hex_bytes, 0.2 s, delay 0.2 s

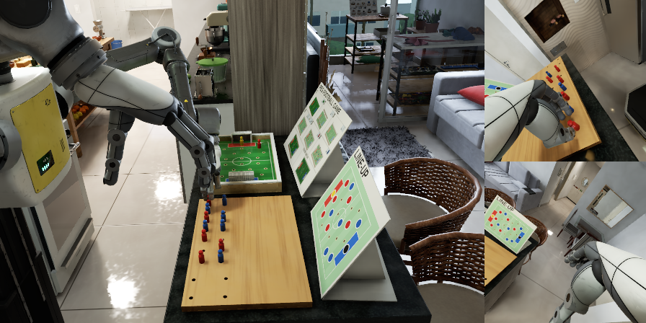R -121 247 469, 0 100 0, 100 0 0, 104, tips 9 -10 133, 25 112 135, 7 113 135, -11 113 131. L -139 666 1105, 0 100 0, -10 0 100, 22, tips 15 -31 134, 26 -70 136, 7 -70 135, -11 -43 71. Base. Camera 730, -2 45 89, 100 5 0

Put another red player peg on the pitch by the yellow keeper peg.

80080080080080080000080080080080080080080080080080080080080180184680C804800C8B800800800800800800800800800800800800800800800
